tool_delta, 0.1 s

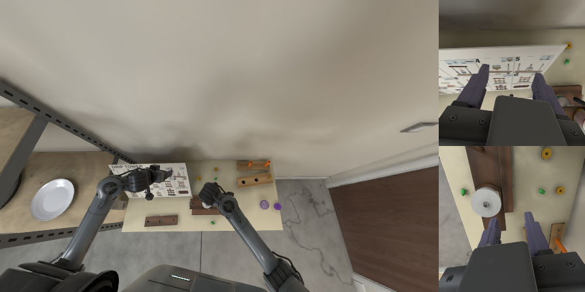R -43 790 78, -3 100 8, -14 -8 99, 40. L -289 744 189, 8 91 41, 98 0 -19, 69. Base. Head 11 66. Camera 1038, 0 91 41, 100 0 0

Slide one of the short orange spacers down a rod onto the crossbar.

R473525508492502516500 L500500500 B500500500 E499500
